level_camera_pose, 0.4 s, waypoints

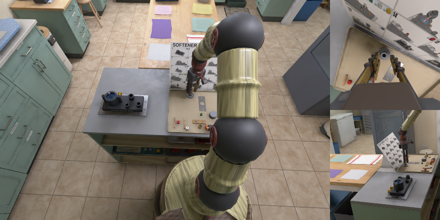R 174 801 625, 0 100 -1, 88 1 47, 34. Camera 862, 0 86 51, 100 0 0
R544700406500600499588501547034

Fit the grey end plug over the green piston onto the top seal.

R543700406500600499588500547034
